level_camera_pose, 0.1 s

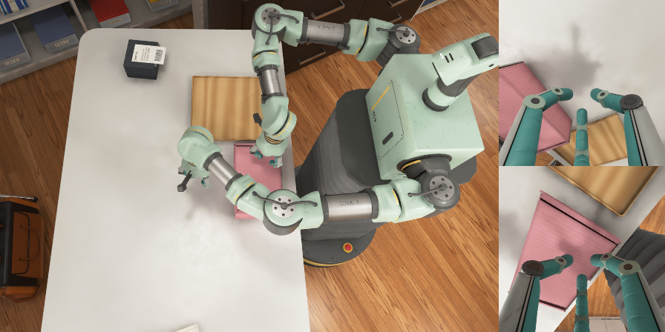R 147 1120 467, 0 100 0, 100 0 3, 32, tips 0 -24 147, 21 12 146, -21 12 147. L -70 1119 394, 0 100 0, -100 0 -4, 32, tips 0 24 147, 21 -12 146, -21 -12 146. Base. Camera 2100, 7 93 36, 100 -8 0
R537780367500600500600500503032t500500500i500500500m500500500 L483780348500600500400500496032t500500500i500500500m500500500 B500500500

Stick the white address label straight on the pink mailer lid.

R536780367500600500600500503032 L482780349500600500400500496032
